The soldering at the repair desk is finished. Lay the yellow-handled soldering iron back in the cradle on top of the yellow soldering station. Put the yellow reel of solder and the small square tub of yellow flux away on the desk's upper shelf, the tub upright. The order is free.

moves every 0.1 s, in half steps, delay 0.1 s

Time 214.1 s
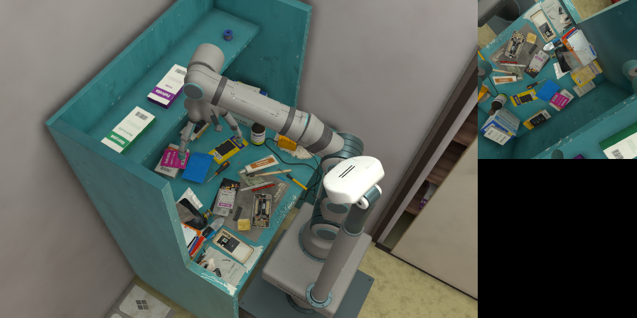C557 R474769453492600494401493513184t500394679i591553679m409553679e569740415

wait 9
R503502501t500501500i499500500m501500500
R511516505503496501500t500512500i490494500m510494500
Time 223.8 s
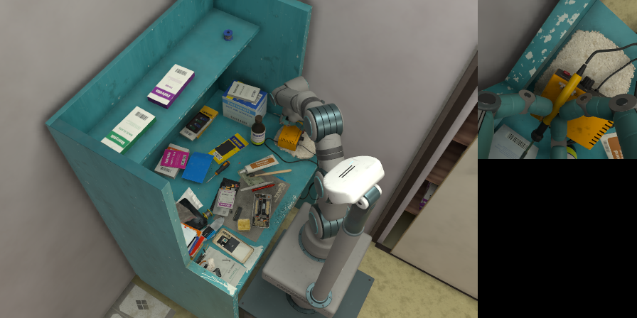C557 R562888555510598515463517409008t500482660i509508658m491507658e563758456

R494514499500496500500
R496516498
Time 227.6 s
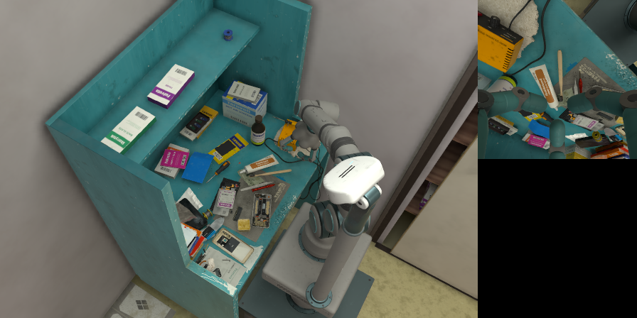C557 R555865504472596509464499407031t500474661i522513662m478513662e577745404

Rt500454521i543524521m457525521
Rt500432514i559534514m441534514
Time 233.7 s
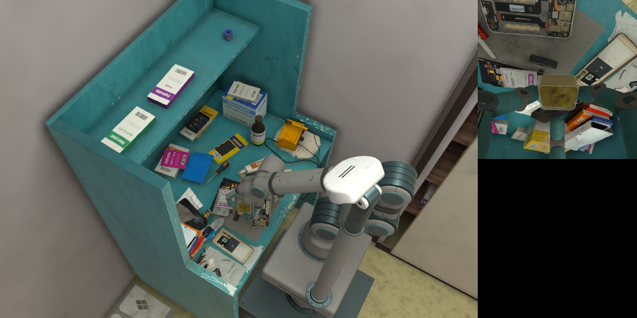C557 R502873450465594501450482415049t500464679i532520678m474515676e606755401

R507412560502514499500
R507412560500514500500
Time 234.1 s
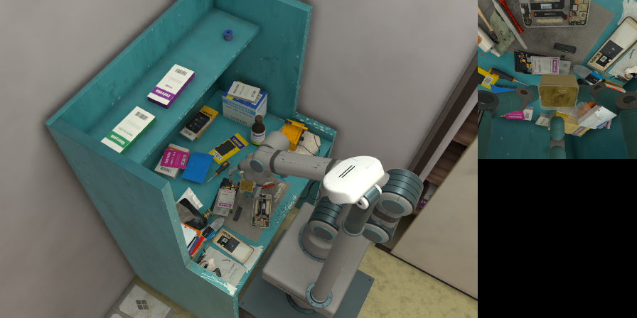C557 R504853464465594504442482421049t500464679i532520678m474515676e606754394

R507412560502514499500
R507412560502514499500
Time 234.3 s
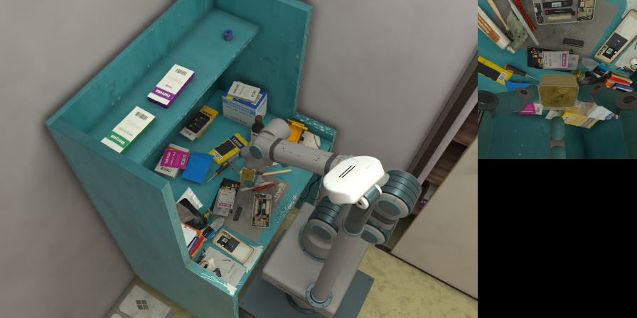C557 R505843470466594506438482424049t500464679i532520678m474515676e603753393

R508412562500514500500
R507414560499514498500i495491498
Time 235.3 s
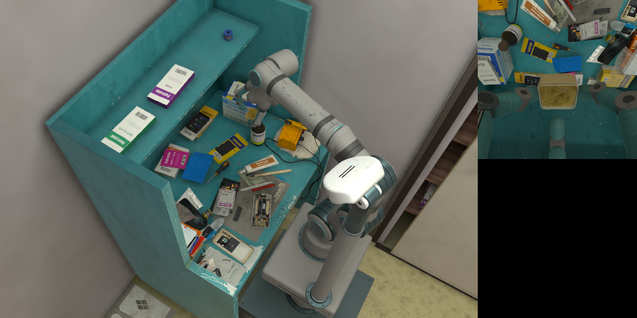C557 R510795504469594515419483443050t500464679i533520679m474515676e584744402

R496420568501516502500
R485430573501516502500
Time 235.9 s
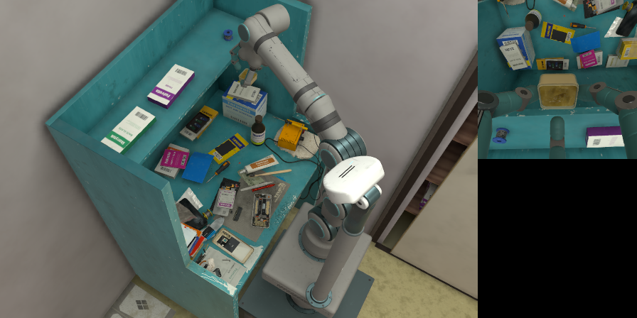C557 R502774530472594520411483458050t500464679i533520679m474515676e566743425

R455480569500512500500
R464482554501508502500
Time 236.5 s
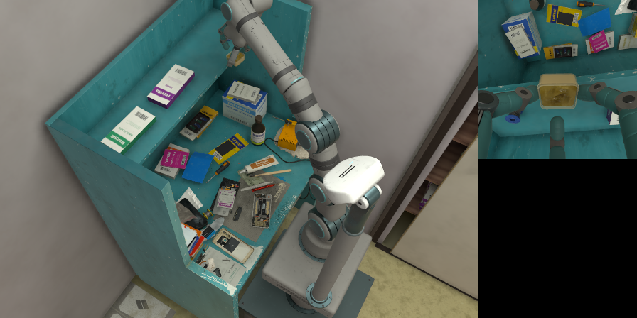C557 R493770543474594521408483465050t500464679i533520679m474515676e555748440

hold
R500500500
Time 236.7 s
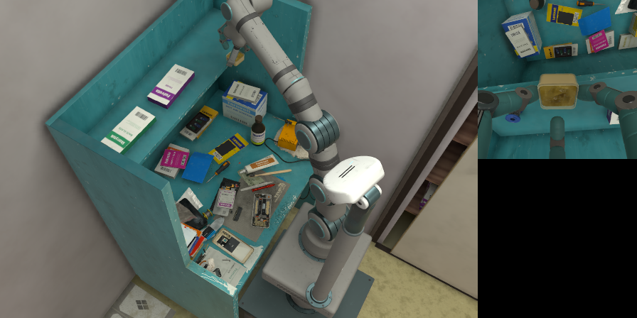C557 R493770543474594522408483465050t500464679i533520679m474515676e555748440

R494502509
R485508520
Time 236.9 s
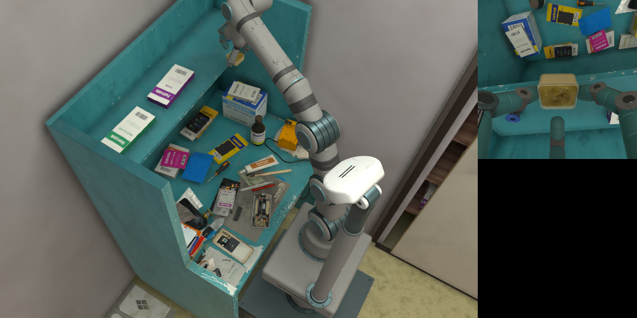C557 R493770544474594522408483465050t500464679i533520679m474515676e555748441

R472516536500502500500
R458520553
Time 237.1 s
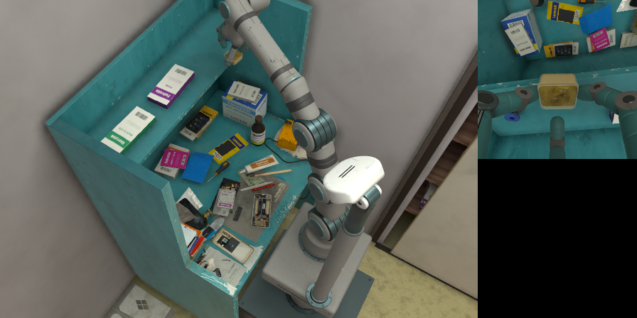C557 R490772547474594522408483465050t500464679i533520679m474515676e552750445

R456524559500502500500
R461526553
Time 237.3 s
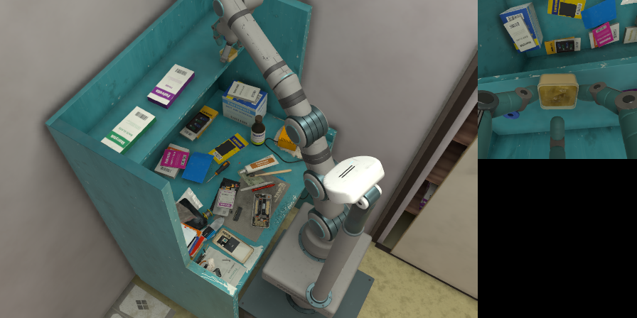C557 R485775554475594522408483466050t500464679i533520679m474515676e546755453

R469526540503502501500
R479528529
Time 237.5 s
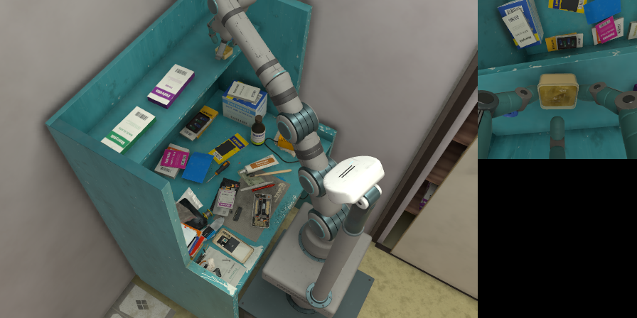C557 R481778559475594522407483466050t500464679i533520679m474515676e542760457

R488524518
R493520512
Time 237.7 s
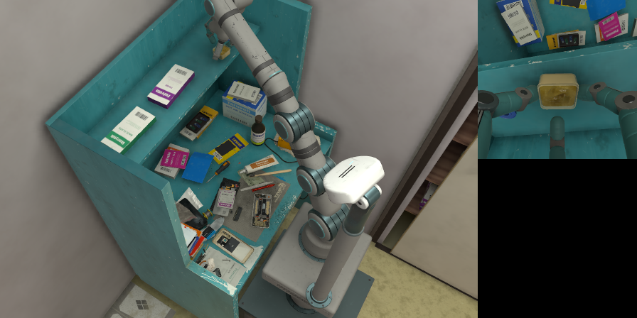C557 R480781561475594523407483467050t500464679i533520679m474515676e541761459

R496512505
hold
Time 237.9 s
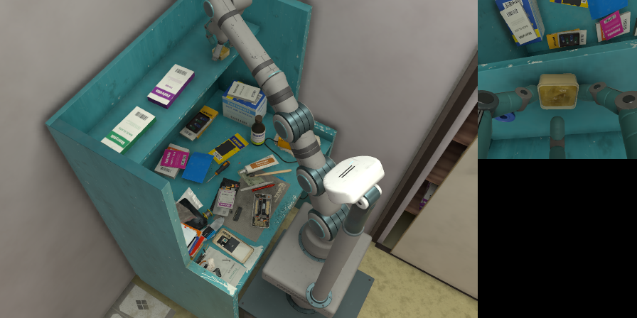C557 R480782562475594523407483467050t500464679i533520679m474515676e541761459

R500500500
hold
hold
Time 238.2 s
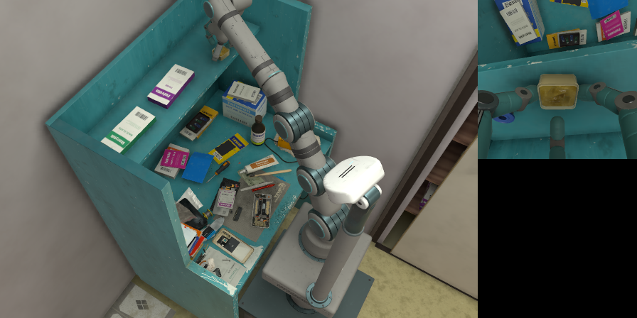C557 R480782562474594523407483466050t500464679i533520679m474515676e541761459

Rt500503499i497496498
R500498500t500499500i499500500
R500496500t500498500i502501500m498501500
R500494500t500496500i504502500m496502500
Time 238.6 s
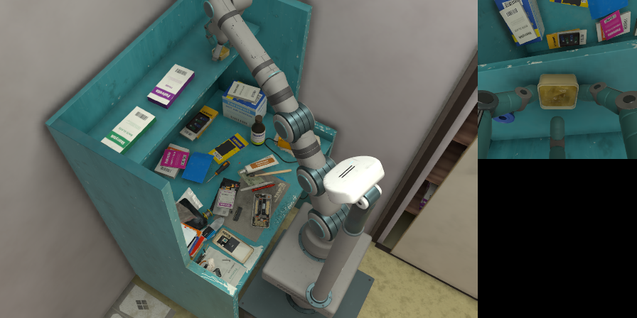C557 R480782562475594523407483466051t500462679i533520679m474515676e541761459

R500496500t500492500i507503500m491505501
Rm490506502
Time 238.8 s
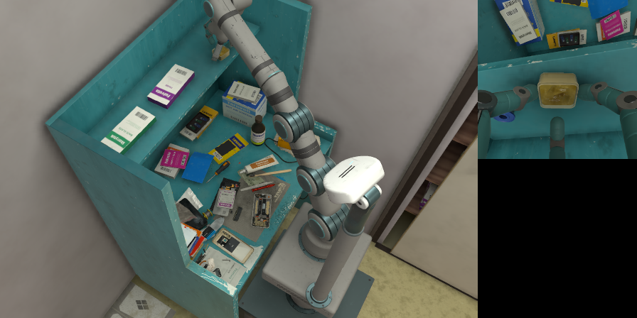C557 R479782562475594523407483466057t500460679i536521679m472516676e541761459

Rt500497500i503501500m492505502
Rm495503502
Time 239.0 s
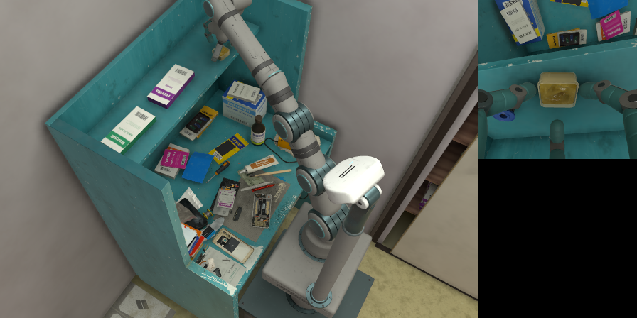C557 R479782562475594523407483466068t500454679i540523679m465520677e541761459

R502496499i499499500
R504482492
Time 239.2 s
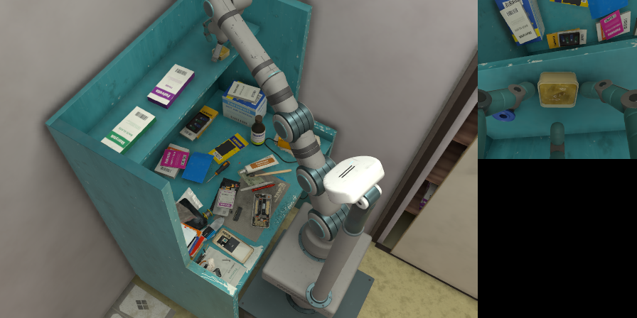C557 R480782562475594523407483466070t500455679i540523679m462522679e541761459

R512468482
R523454463500502500500
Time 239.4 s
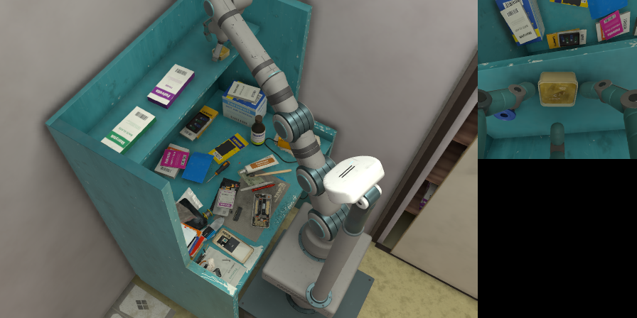C557 R480780561475594523407483467070t500455679i539523679m462522679e541761459

R532450447
R533466439500502500500
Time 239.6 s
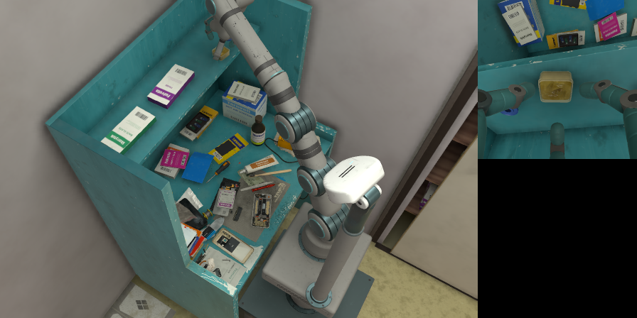C557 R482775557475594523407483467070t500455679i539523679m462522679e543758456

R532494440498504501500
R531504443
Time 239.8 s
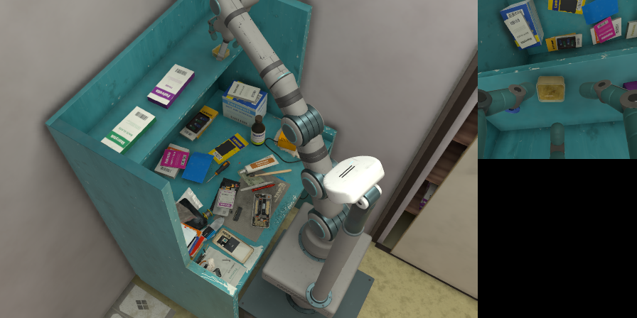C557 R486771551475594524407483468070t500455679i539522679m462522679e548753449

R535506435499504498500
R540506424499506498500
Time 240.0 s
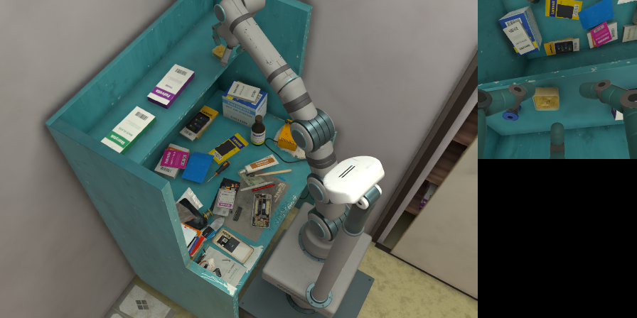C557 R490772542474594524406482470070t500455679i539522679m462522679e557746436

R540510417499506498500
R537522412497506499500
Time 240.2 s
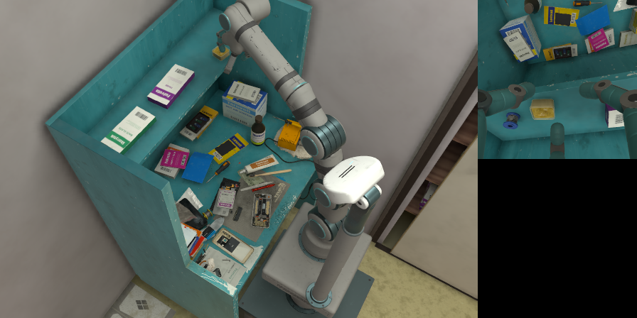C557 R495773533475594524406482472070t500455679i539522679m462522679e564743427

R528538413494508499500
R514554418490510500500
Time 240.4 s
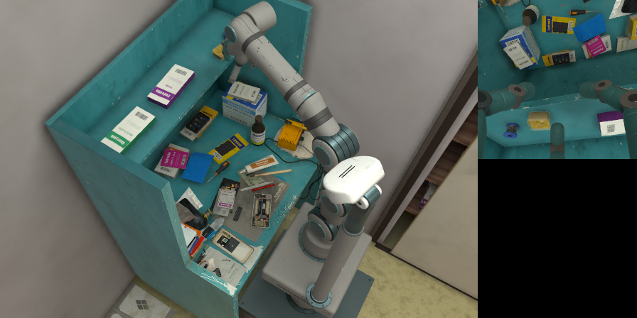C557 R499776524476594524405482475070t500455679i539522679m462522679e571742418

R499570431488512501500
R485578442488512501500
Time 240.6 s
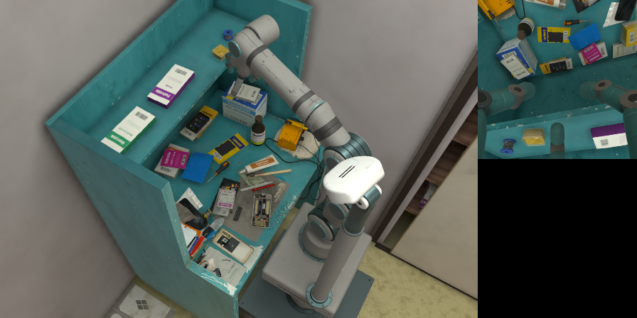C557 R500781517476595523404481478070t500455679i539522679m462522679e574742415

R478584450486510500500
R476586451486510500500
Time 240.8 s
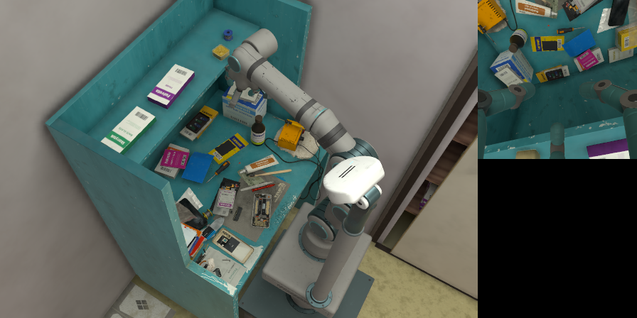C557 R498790510477595520403480483070t500455679i539522679m462522679e577743411

R475586452487510502500
R475584452488510503500
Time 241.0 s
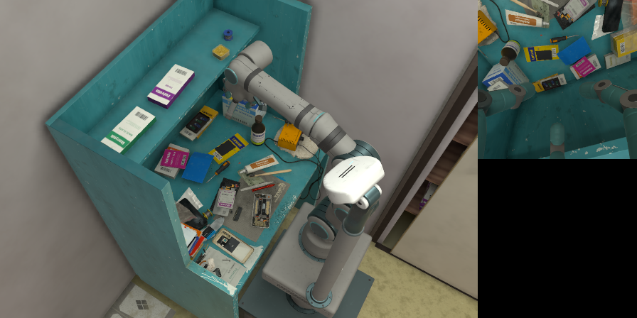C557 R496800504478596516403479489070t500455679i539522679m462522679e578743410

R476586454487512502500e504496499
R476584454487512502500
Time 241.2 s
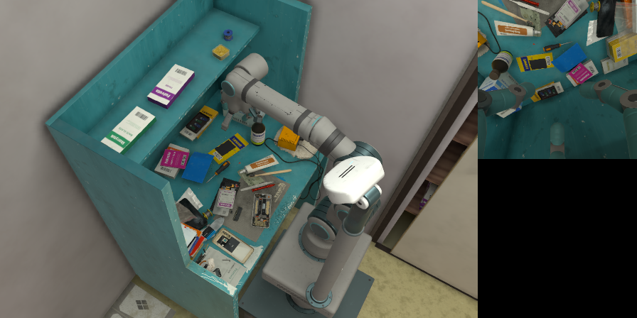C557 R492812498477597512403478495070t500455679i539522679m462522679e579743410

R475586452487510502500
R475586452487510502500
